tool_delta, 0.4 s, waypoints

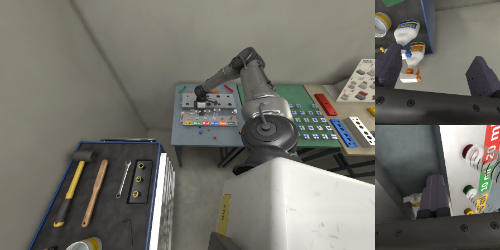R 93 745 537, 0 93 -37, -2 -37 -93, 0. L -326 246 -470, 0 100 0, -32 0 -95, 94. Base. Head -71 60. Camera 769, 0 86 51, 100 0 0

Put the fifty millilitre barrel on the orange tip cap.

R484499499500500500500 L500500500 E501500
